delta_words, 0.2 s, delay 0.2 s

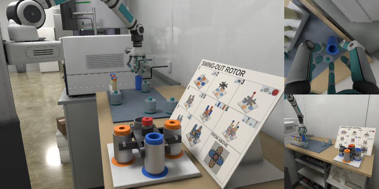R -31 239 1447, 0 100 -1, 100 0 -5, 56, tips 0 -36 146, 34 -11 147, 21 29 146, -21 29 147, -34 -11 147. Base. Camera 376, -1 27 96, 100 3 0

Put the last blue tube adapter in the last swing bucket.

R left 1 down 6 away 7 tipaway 0 open 1t500500500i500500500m500500500r500500500l500500500
